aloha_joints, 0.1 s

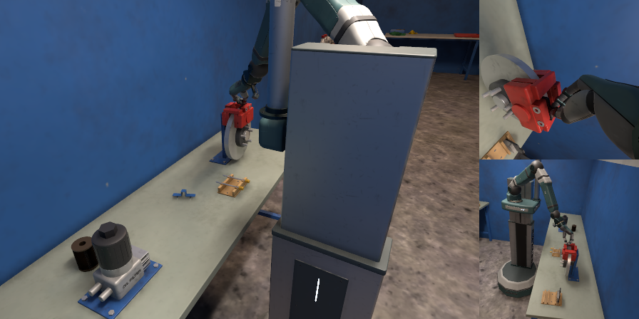R joints -59 46 103 -20 -57, 412 542 292, 64 9 -76, -18 98 -4, 0, tips 15 41 124, 21 55 125, 4 53 124. Torso joints 809. Base. Camera -703 -100 671, 76 45 -46, 50 -86 -1
[-1.026, 0.807, 1.796, -0.346, -0.989, 0.00, 0.015, 0.041, 0.124, 0.021, 0.055, 0.125, 0.004, 0.053, 0.124, 0.809, 0.000, 0.000, 0.000]

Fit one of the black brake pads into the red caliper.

[-1.027, 0.811, 1.798, -0.351, -0.990, 0.00, 0.017, 0.081, 0.100, 0.019, 0.026, 0.109, 0.005, 0.035, 0.113, 0.809, 0.000, 0.000, 0.000]
